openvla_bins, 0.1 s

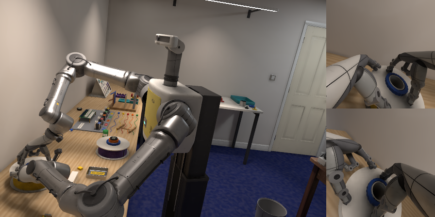R -582 257 1113, -14 95 28, -95 -5 -32, 100, tips 9 -7 133, 25 109 136, 7 109 135, -11 43 71. L -565 276 1056, -34 29 89, 94 8 33, 104, tips 9 8 133, 25 -113 135, 7 -113 135, -11 -44 71. Base. Camera 1513, 14 -95 -27

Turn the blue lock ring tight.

128 128 128 132 100 120 245 128 128 128 128 128 128 128 128 128 128 128 128 128 128 128 128 128 128 249 128 128 128 128 128 128 128 128 128 128 128 128 128 128 128
